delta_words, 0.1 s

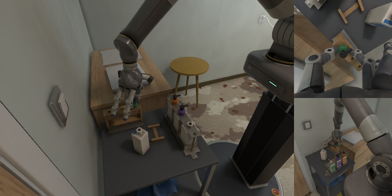R -96 475 576, -3 100 -6, -44 -7 -89, 25, tips 0 -25 175, 30 120 161, 0 23 178, -30 121 160. Base. Camera 1461, -4 62 78, 100 7 0

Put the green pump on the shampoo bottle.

R down 1 close 15t500506498i500492506m500490497r500492506 B500500500
